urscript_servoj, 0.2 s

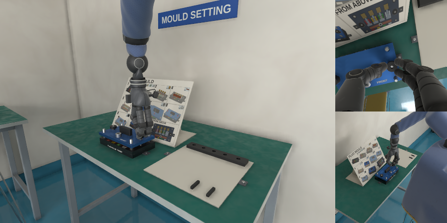R joints 107 35 -127 116 -61 1 -102, 662 -189 864, 0 0 -100, -1 -100 0, 17, tips 0 -21 176, 15 17 178, -15 20 178. Torso joints 714. Base. Camera 378 -854 1136, 51 82 -26, 85 -53 -1
servoj([1.8650, 0.6184, -2.2079, 2.0332, -1.0573, 0.0131, -1.7889])
rq_move(226)
set_thumb([0.000, -0.021, 0.176])
set_index([0.015, 0.017, 0.178])
set_middle([-0.015, 0.020, 0.178])
set_torso([0.714])
set_base([0.000, 0.000, 0.0000])

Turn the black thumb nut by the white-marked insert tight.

servoj([1.8373, 0.6287, -2.1667, 2.0277, -1.0979, 0.0060, -1.3674])
rq_move(251)
set_thumb([0.000, -0.013, 0.174])
set_index([0.015, 0.010, 0.175])
set_middle([-0.015, 0.012, 0.175])
set_base([0.000, 0.000, -0.0001])
